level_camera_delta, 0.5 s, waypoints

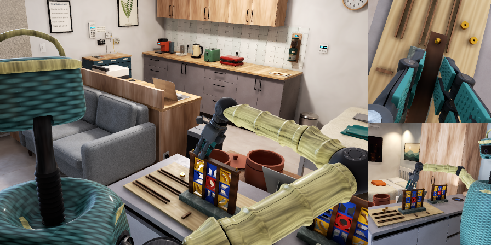R 95 569 1157, -32 91 28, 68 1 74, 23. Base. Camera 821, 1 36 93, 100 -4 0

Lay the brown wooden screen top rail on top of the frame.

R501502498500501500477 B500500500
